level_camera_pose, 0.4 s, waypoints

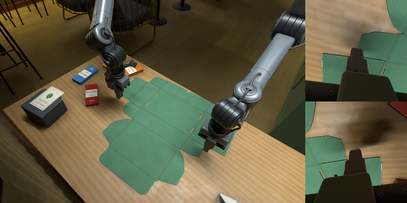R -121 624 556, 0 100 0, -82 0 57, 0. L 232 626 311, 0 100 0, -82 0 57, 0. Base. Camera 678, 3 77 64, 100 -5 0
R470656389500600500418500557000 L558656328500600500418500557000 B500500500

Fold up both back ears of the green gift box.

R472667388500600500418500557000 L560667327500600500418500557000
